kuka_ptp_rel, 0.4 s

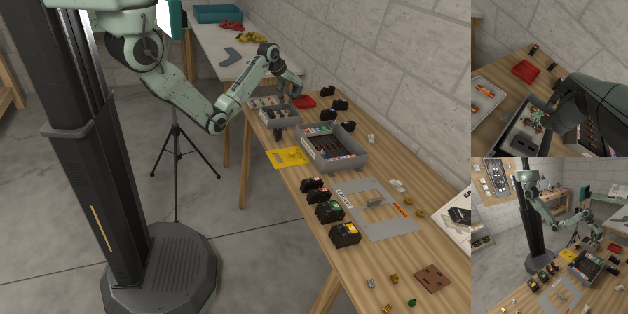R joints -43 32 99 -16 -96 20, 580 415 108, 0 0 -100, 96 29 0, 8, tips 20 36 148, 21 75 150, 8 52 90, -13 48 80. Torso joints 615. Base. Camera 341 -741 735, 1 76 -65, 100 2 4

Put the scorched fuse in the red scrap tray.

PTP_REL {A1 -0.34, A2 -0.77, A3 0.52, A4 -0.56, A5 0.30, A6 0.68}
GRIP(6.1)
SET_thumb({thumb_x -1.1, thumb_y -0.1, thumb_z -0.3})
SET_index({index_x -0.2, index_y 0.4, index_z 0.2})
SET_middle({middle_x 0.0, middle_y 0.0, middle_z -0.8})
SET_ring({ring_x 0.0, ring_y 0.3, ring_z -0.5})
